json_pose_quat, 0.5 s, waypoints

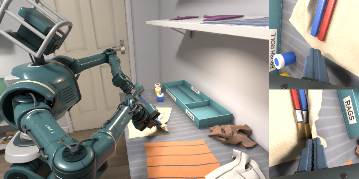R 504 -133 47, 62 38 -68, 74 -1 67, 2. L 495 95 41, 67 0 -74, -74 -1 -67, 0. Base. Camera 345 -774 498, 9 92 -39, 99 -13 -7
{"right": {"position": [0.504, -0.133, 0.047], "rotation": [0.120, 0.600, 0.693, 0.380], "gripper": 0.002}, "left": {"position": [0.495, 0.095, 0.041], "rotation": [0.251, -0.663, 0.658, -0.254], "gripper": 0.000}, "base": [0.000, 0.000, 0.000]}

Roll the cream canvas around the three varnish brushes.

{"right": {"position": [0.505, -0.133, 0.047], "gripper": 0.000}, "left": {"position": [0.511, 0.092, 0.047], "rotation": [0.189, -0.656, 0.692, -0.233], "gripper": 0.015}}
